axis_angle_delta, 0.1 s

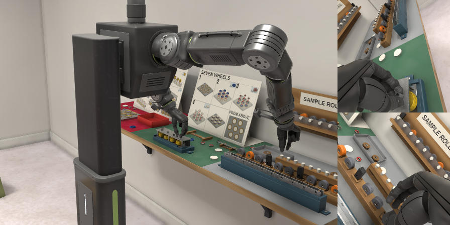R 401 -379 151, 0 0 -100, 96 29 0, 16, tips 12 25 104, 20 54 105, 5 54 106, -8 33 55, -18 33 50. L 345 131 69, 1 0 -100, -48 88 -1, 2, tips 12 -32 105, 20 -48 106, 5 -45 105, -8 -35 49, -18 -34 45. Base. Camera -706 -1219 640, 57 78 -27, 81 -59 1

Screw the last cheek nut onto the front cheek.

right position: 0.0 0.0 0.0; rotation: 0.99 0.12 0.12 0.1; gripper: 1.6; thumb: 0.0 0.0 0.0; index: 0.0 0.0 0.0; middle: 0.0 0.0 0.0; ring: 0.0 0.0 0.0; little: 0.0 0.0 0.0
left position: 0.1 -0.1 0.0; rotation: 0.00 0.01 -1.00 11.0; gripper: 0.0; thumb: 0.0 -0.8 -0.2; index: -0.1 0.3 -0.1; middle: 0.0 0.4 -0.1; ring: 0.0 0.0 0.0; little: 0.0 0.0 0.0
base: 0.0 0.0 0.0
